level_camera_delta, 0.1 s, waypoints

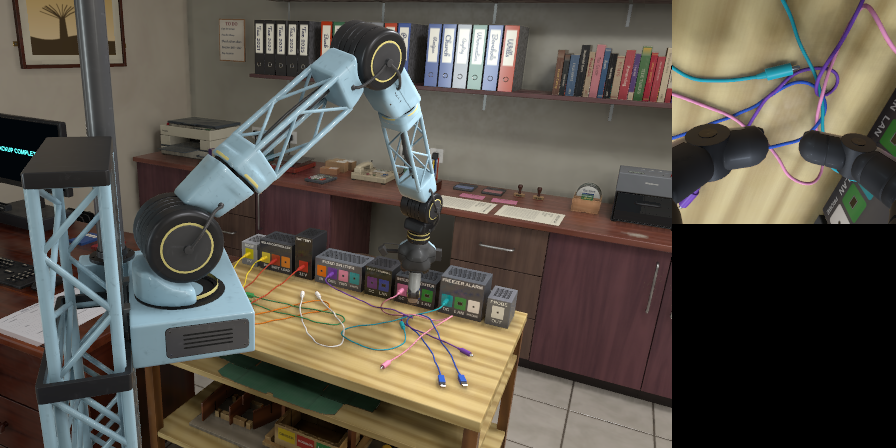R 237 658 1420, 2 99 16, 15 -16 98, 19, tips 0 -23 158, 30 124 157, 0 20 160, -30 124 157. Base. Camera 1565, 1 31 95, 100 -4 0

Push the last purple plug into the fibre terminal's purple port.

R588506418495553502499t500500500i500500500m500500500r500499501 B500500500
